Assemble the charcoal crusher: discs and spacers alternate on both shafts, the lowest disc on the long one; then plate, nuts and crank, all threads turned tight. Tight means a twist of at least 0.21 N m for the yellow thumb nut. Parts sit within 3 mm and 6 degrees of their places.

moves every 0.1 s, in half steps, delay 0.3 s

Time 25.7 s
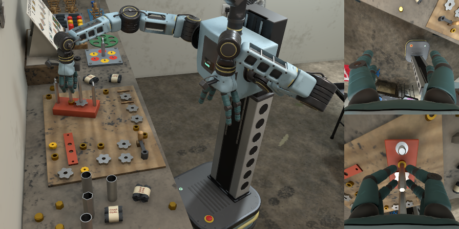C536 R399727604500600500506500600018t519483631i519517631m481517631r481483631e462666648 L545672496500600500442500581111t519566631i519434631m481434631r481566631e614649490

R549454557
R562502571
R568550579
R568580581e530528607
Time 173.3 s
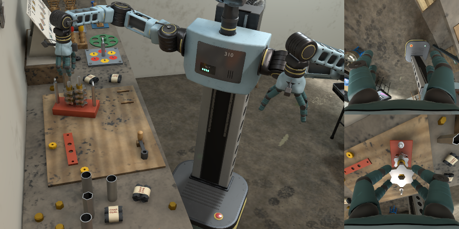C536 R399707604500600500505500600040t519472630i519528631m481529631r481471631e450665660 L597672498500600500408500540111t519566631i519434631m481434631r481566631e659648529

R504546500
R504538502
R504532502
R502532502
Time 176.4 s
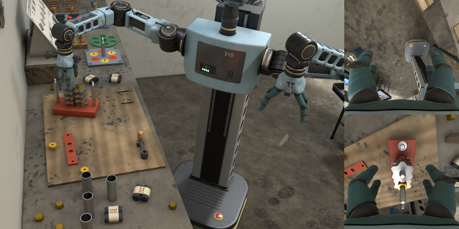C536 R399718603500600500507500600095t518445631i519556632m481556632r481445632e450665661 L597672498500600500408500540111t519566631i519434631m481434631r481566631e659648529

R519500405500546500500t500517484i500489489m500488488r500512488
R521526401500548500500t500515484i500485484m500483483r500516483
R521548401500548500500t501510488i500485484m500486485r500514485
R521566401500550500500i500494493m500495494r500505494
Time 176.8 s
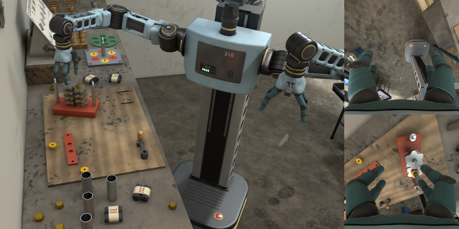C536 R401709592500600500526500597069t518459627i519544630m481543629r481457629e446666655 L597672498500600500408500540111t519566631i519434631m481434631r481566631e659648529

R521576401498550500500t500501498i500495494m500496495r500504495
R519580401498550500500i500499499m500499499r500501499
R519580401498548500500t500504499i500494498m500493497r500507497
R519580401498548500500t500502499i500498499m500498499r500502499
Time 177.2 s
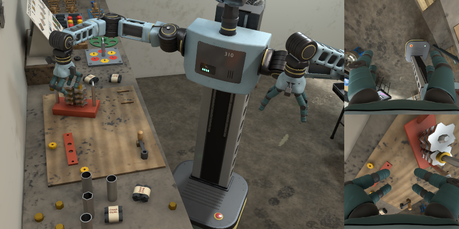C536 R405717575500600501552499585042t519472612i519530615m481530615r481470615e441671643 L597672498500600500408500540111t519566631i519434631m481434631r481566631e659648529

R521580401498548502500t500504498i500494497m500494497r500506497e491536410
R521580401500550502500t500498500i500501498m500502499r500498499
R519578403500548502500
R517576405498546502500
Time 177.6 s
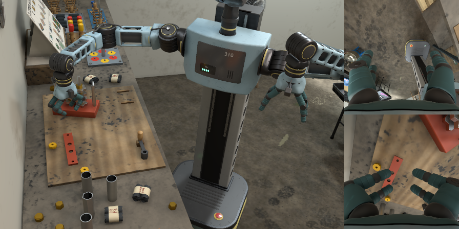C536 R408731558501600500574499567036t519475611i519526613m481526612r481474613e438678630 L597672498500600500408500540111t519566631i519434631m481434631r481566631e660648529

R516566419498540502500
R513550439498532502500
R508530464498520502500
R505514482498510502500
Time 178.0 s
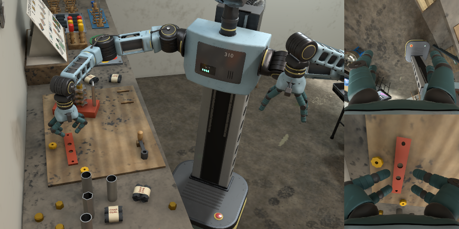C536 R411745541501600501590499544038t519473611i519527611m481527611r481473612e438684614 L597672498500600500408500540111t519566631i519434631m481434631r481566631e659648529

hold
hold
R500500502
hold
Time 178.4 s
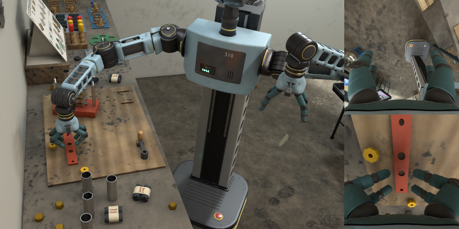C536 R413750534500600500595500533038t519473611i519527611m481527611r481473612e441688605 L597672498500600500408500540111t519566631i519434631m481434631r481566631e660649529

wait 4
R500498502
hold
hold
R500518502
R500538504
R500552504
R502550502
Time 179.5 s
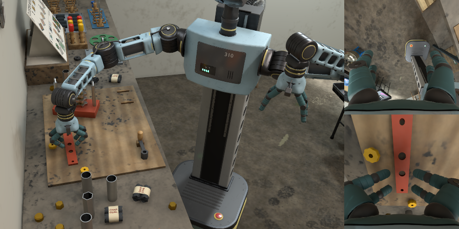C536 R412751534500600500595500532038t519473611i519527611m481527611r481473612e441688605 L597672498500600500408500540111t519566631i519434631m481434631r481566631e660648529

R502540502
R502524502i500499500
R502512502t500504499i500494498m500494498r500506498
R502506502t500502498i500498498m500498498r500502498
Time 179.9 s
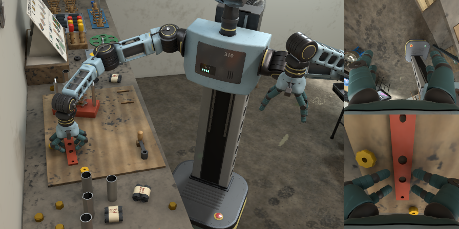C536 R412758534500600500595500533038t519473611i519527611m481527611r481473612e441690604 L597672498500600500408500540111t519566631i519434631m481434631r481566631e660648529

Rt500505498i500493497m500493497r500507497
Rt500507497i500489495m500489495r500511495
Rt500504499i500493498m500493498r500507498
Rt500506497i500490495m500490495r500511495
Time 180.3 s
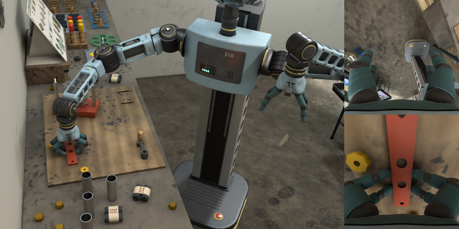C536 R412761534500600500595500532034t519475611i519525611m481525611r481475611e442691604 L597672498500600500408500540111t519566631i519434631m481434631r481566631e660648529

Ri500490495m500490495
Rt500510495i500484491m500484491r500516491
Rt500511494i500482489m500482489r500518489
hold
Rt500512493i500483488m500483488r500517488
Rt500512492r500518487
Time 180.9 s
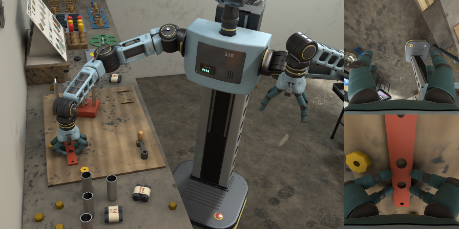C536 R412761534500600500595500532029t519478609i519522609m481522610r481477610e442691604 L597672498500600500408500540111t519566631i519434631m481434631r481566631e659648529

Ri500482487m500482487
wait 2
R499468512500496500500
R495432522502488500500
R490410543500478500500
R489412561500468500500
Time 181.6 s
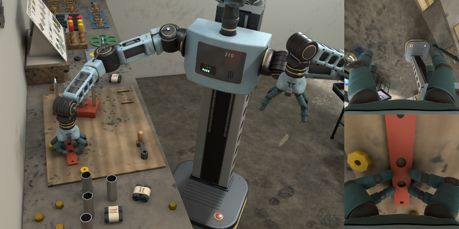C536 R412761534500600500595500532024t519480608i519520608m481520608r481480608e442691604 L597672498500600500408500540111t519566631i519434631m481434631r481566631e659648529

R488426575500460500500
R486434579500456500500
R484440581502454500500
R484440581502454498500
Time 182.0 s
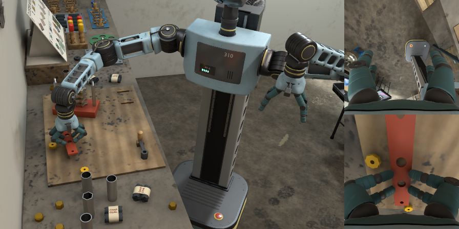C536 R411750540500600500591500542024t519480608i519520609m481520608r481480609e439687611 L596672498500600500408500540111t519566631i519434631m481434631r481566631e659649529

R484440583500454498500
R486438583500454498500
R486438585500454500500
R484440583500454500500
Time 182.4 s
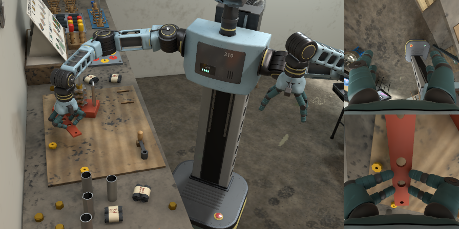C536 R408740553500600500577500564024t519480608i519520609m481520608r481480609e438681624 L596672498500600500408500540111t519566631i519434631m481434631r481566631e659648529

R484440583502454500500
R484440583502454500500
R486440581500454500500
R486440581500454500500
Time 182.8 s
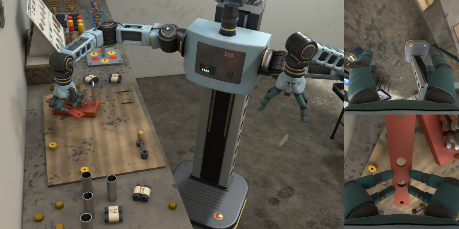C536 R405731567500600500557500582024t519480608i519520609m481520608r481480609e439676636 L597672498500600500408500540111t519566631i519434631m481434631r481566631e659648529

R486442581500454500500
R488444579502456500500
R489452567500464502500
R493462552500472500500
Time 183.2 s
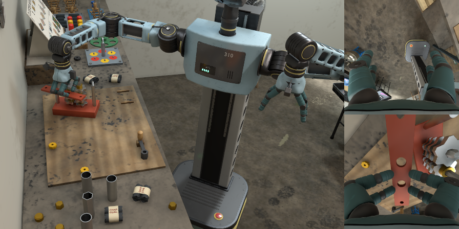C536 R402721580501600500532500595024t519480608i519520609m481520608r481480609e442671646 L596672498500600500408500540111t519566631i519434631m481434631r481566631e659648529

R496474532500482500500
R499484516
hold
hold
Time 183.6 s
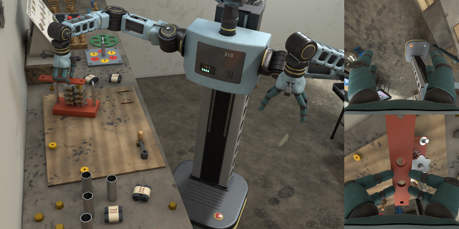C536 R399713592500600500509500600024t519480608i519520609m481520608r481480609e445667653 L596672498500600500408500540111t519566631i519434631m481434631r481566631e659648529

hold
hold
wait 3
R525494525
R548494546e535484552
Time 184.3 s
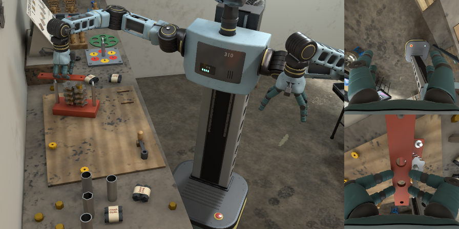C536 R399712594501600500505500600024t519480608i519520609m481520608r481480609e445667654 L596672498500600500408500540111t519566631i519434631m481434631r481566631e659648529

R561494559e545482564
R555496551
R536504534500500500500
R517510515
R506520504
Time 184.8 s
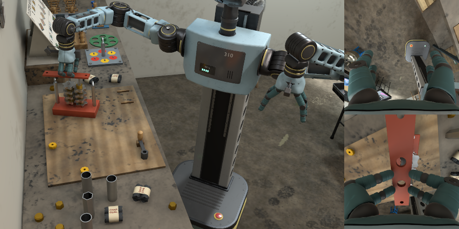C536 R404712600500600500506500600024t519480608i519520609m481520608r481480609e450664661 L596672498500600500408500540111t519566631i519434631m481434631r481566631e659648529

R502524502
R504526502
R504524504
R504520502
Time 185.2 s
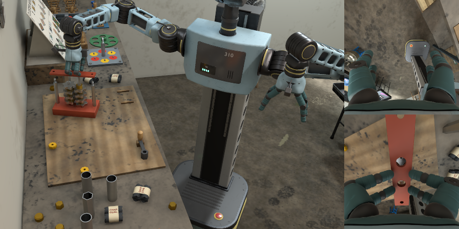C536 R408714604500600500506500600024t519480608i519520609m481520608r481480609e454663665 L596672498500600500408500540111t519566631i519434631m481434631r481566631e659648529

R502516502
R502516500
R502516502
R502518502
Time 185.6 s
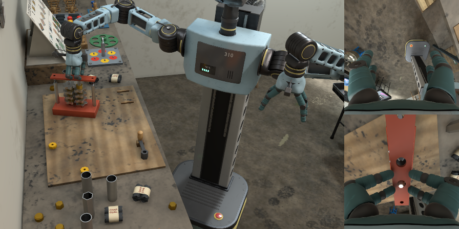C536 R408719604501600500506500600024t519480608i519520609m481520608r481480609e454663665 L597672498500600500408500540111t519566631i519434631m481434631r481566631e659648529

R502516502
R502514502
R502508502t500510495i500486490m500486491r500514491
R502504500t500503498i500495497m500495497r500505497
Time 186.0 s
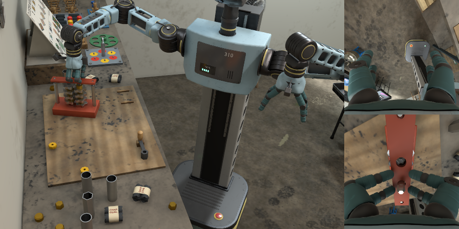C536 R408722604501600500506500600024t519480608i519520609m481520608r481480609e454663665 L596672498500600500408500540111t519566631i519434631m481434631r481566631e659648529

Rt500499500i500501500m500501500r500499500
Rt500497500i500503500m500503500r500497500
R504498502t500496501i500505501m500505501r500495501
Rt500494504i500508504m500508504r500493504
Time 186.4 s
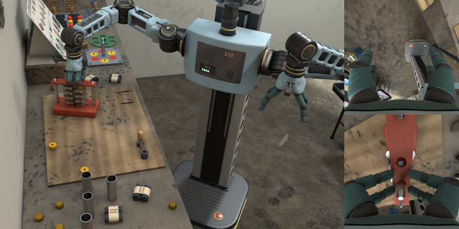C536 R408725604501600500506500600024t519480608i519520609m481520608r481480609e454663665 L597672498500600500408500540111t519566631i519434631m481434631r481566631e659648529

Rt500495504
hold
Rt500498501
hold
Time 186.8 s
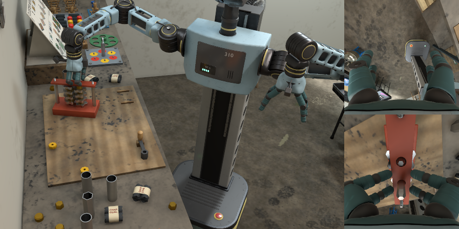C536 R408725604500600500506500600032t519476609i519524610m481524610r481476610e454663665 L597672498500600500408500540111t519566631i519434631m481434631r481566631e659648529

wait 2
R502496502t500499501r500499501
R502482502
R502464500r500499500
R502438500
R502422500
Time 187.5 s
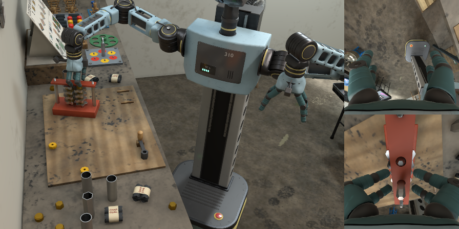C536 R408725604500600500506500600040t519472612i519528612m481528612r481472613e454663665 L597672498500600500408500540111t519566631i519434631m481434631r481566631e659648529

R502426502e496504496
R502446502
R502470502
hold
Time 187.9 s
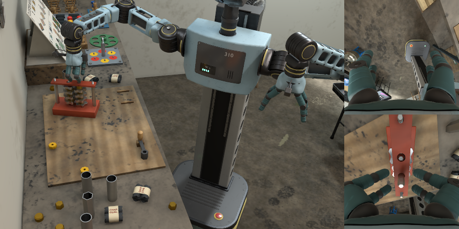C536 R408716604500600500506500600041t519471613i519528612m481528612r481471613e454663665 L597672498500600500408500540111t519566631i519434631m481434631r481566631e659648529

hold
hold
Ri500501501m500501501r500500501
Rt500495505i500506506m500505506r500495506
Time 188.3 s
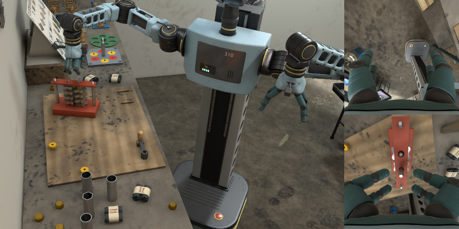C536 R408709604500600500506500600041t519471613i519528612m481528612r481472613e454663665 L597672498500600500408500540111t519566631i519434631m481434631r481566631e659648529

Rt500484514i500517515m500517515r500483515
Rt500471517i500529517m500529517r500471517
Rt500472512i500528513m500529513r500472513
Rt500479505m500519507
Ri500513501m500513501r500487501
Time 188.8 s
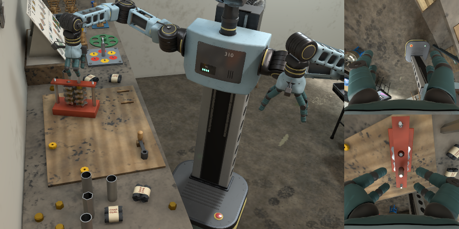C536 R408709604500600500506500600061t518461623i519538622m481538622r481462622e453663665 L597672498500600500408500540111t519566631i519434631m481434631r481566631e659648529

Rt500496500m500507500
hold
R502498498t500506500i500493500m500494500r500506500
R497492480500492502500t500512500i500487500m500488500r500512500
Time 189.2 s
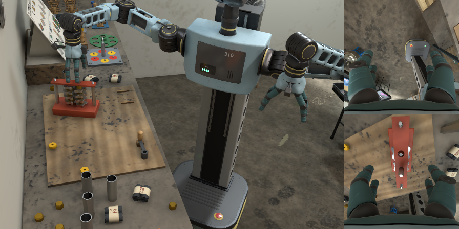C536 R408709604500600500506500600112t518434631i519563631m481563631r481437631e453663665 L597672498500600500408500540111t519566631i519434631m481434631r481566631e659648529

R492488458500482502500t500511500m500488500r500512500
R487488443500474502500t500510500i500489500m500489500r500511500
R487492439500472500500t500511500i500488500m500489500r500511500
R487498439500472500500t500511500i500488500m500489500r500511500
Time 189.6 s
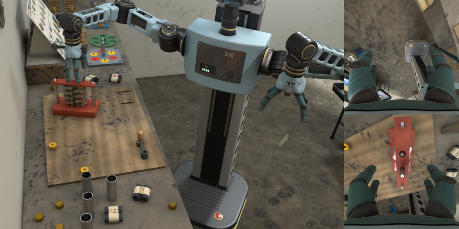C536 R408709602500600500503500600099t518443632i519557631m481558632r481442631e453663664 L597672498500600500408500540111t519566631i519434631m481434631r481566631e659648529

R487504441500474500500t500510500i500488500m500489500r500511500
R487514439500474502500t500510500i500488500m500489500r500511500
R487522439498472502500t500511500i500488500m500489500r500511500
R487532439498472502500t500511500i500488500m500489500r500511500
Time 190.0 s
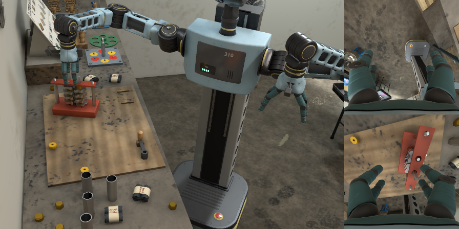C536 R406708592500600501487499599073t518455632i519544631m481546631r481455631e447666656 L597672498500600500408500540111t519566631i519434631m481434631r481566631e659648529

R487538439498472500500t500512500i500488500m500488500r500512500
R487544441500474500500t500512500i500488500m500488500r500512500
R485546441500474500500t500506500i500495500m500489500r500507500
R487546441500474502500t500505500i500495500m500494500r500506500
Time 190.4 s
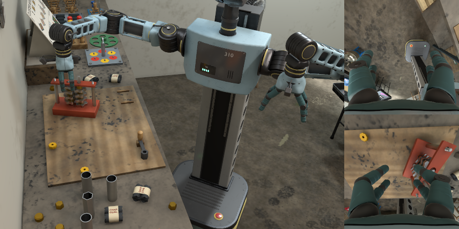C536 R403712581500600500471500596047t518468632i519531631m481533632r481467631e442669647 L597672498500600500408500540111t519566631i519434631m481434631r481566631e659648529

R487546439498472502500t500504499i500496499m500496499r500505499
R487546439498472502500t500508498i500489497m500491497r500510497
R487546441498472502500t500501500i500499500m500499500r500502500
R487546441500474502500
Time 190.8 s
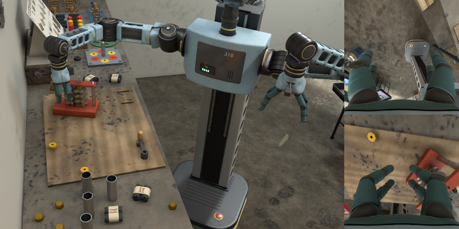C536 R400720570500600501457500590029t518477632i519523631m481523632r481476632e439674637 L597672498500600500408500540111t519566631i519434631m481434631r481566631e659648529

R487546441500474502500m500503501
R487546439500474502500
R487546441500472502500
R487546441498472502500
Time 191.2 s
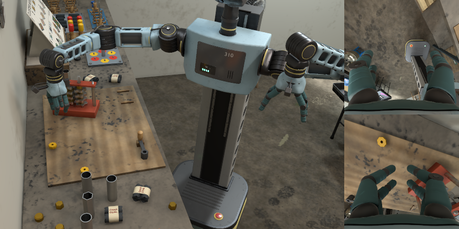C536 R398728560500600500443500582024t518480631i519519631m481520631r481480631e437678627 L597672498500600500408500540111t519566631i519434631m481434631r481566631e659648529

R487546441498472500500
R487544441498474502500
R487540443500476502500
R490532454500480502500
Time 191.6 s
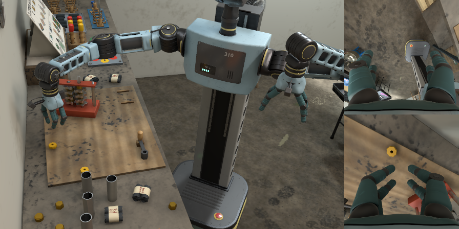C536 R396737549500600501430500572025t518479631i519521631m481521631r481479631e438683614 L597672498500600500408500540111t519566631i519434631m481434631r481566631e660648529

R492524466500486502500
R495514482498492502500
R498504492498496502500
hold
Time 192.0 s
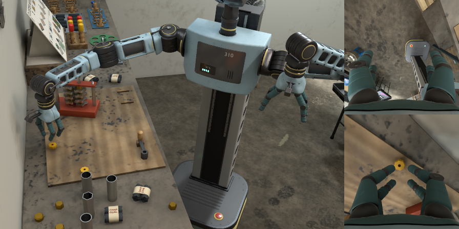C536 R393744540500600501421500562025t518479631i519521631m481521631r481479631e441685601 L597672498500600500408500540111t519566631i519434631m481434631r481566631e660648529

R502498502
hold
hold
hold
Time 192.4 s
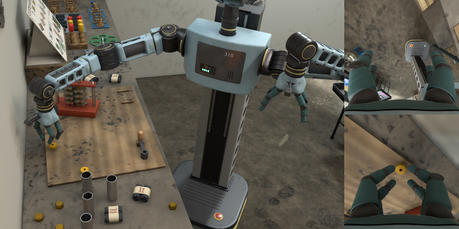C536 R393745538500600500419500559025t518479631i519521631m481521631r481479631e443685596 L597672498500600500408500540111t519566631i519434631m481434631r481566631e660648529

R504522504500502500500
R506544506500506498500
R506556504
R504548504t500506500i500495500m500495500r500506500
R504532502
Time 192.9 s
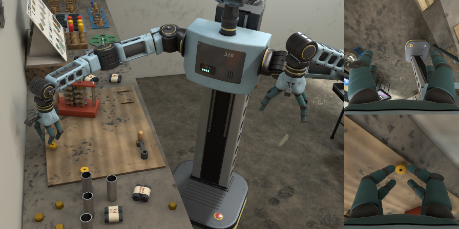C536 R393746538500600500420500559025t518479631i519521631m481521631r481479631e443685597 L597672498500600500408500540111t519566631i519434631m481434631r481566631e660648529

R502518502t500506500i500495500m500495500r500506500
Rt500506500i500495500m500495500r500506500
Rt500506500i500495500m500495500r500506500
Ri500495500m500495500
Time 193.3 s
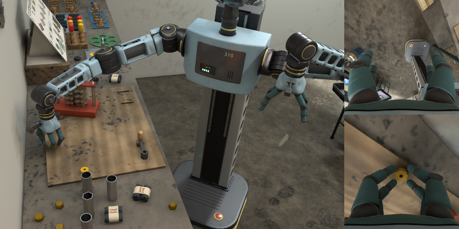C536 R394754539501600500421500561019t518483632i519518631m481518631r481483631e444689595 L597672498500600500408500540111t519566631i519434631m481434631r481566631e660648529

Rt500502499i500498499m500499499r500502499
Rt500504498i500494497m500494498r500507497
Rt500506497i500491496m500492496r500510495
Ri500490496m500491496
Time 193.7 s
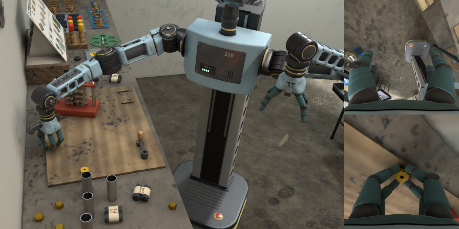C536 R393755539501600500421500561008t518489632i519514632m481513631r481488632e445689595 L597672498500600500408500540111t519566631i519434631m481434631r481566631e660648529

R502494508500498502500
R500468532500488502500
R495440562500476502500t500503498i500493497m500495498r500507497
R489420591500464500500t500503499i500494498m500496499r500506498
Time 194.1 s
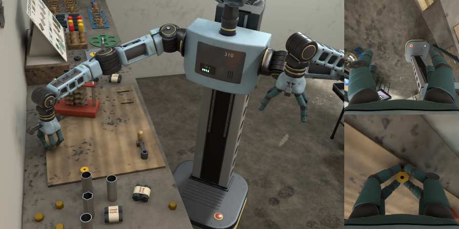C536 R393755538501600500421500561005t519491630i519512631m481512630r481489631e445689595 L597672498500600500408500540111t519566631i519434631m481434631r481566631e660648529

R486416609500458500500i500493497m500495498r500507497
R486418617500454498500t500504499i500492497m500493498r500508497
R486420619500452498500t500504498m500492497r500509496
R486422619502452498500
